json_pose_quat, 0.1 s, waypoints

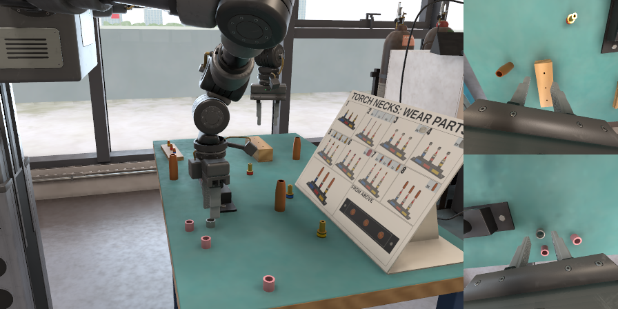R 377 -230 46, 0 0 -100, 11 -99 0, 42. L 640 179 132, 1 0 -100, -94 33 -1, 42. Base. Camera 240 -972 414, 23 92 -31, 97 -24 1
{"right": {"position": [0.377, -0.230, 0.046], "rotation": [0.001, 0.999, 0.053, 0.002], "gripper": 0.042}, "left": {"position": [0.640, 0.179, 0.132], "rotation": [0.002, -0.578, 0.816, -0.003], "gripper": 0.042}, "base": [0.000, 0.000, 0.000]}

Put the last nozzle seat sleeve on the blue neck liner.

{"right": {"position": [0.377, -0.229, 0.039], "rotation": [0.000, 0.999, 0.051, 0.003]}}
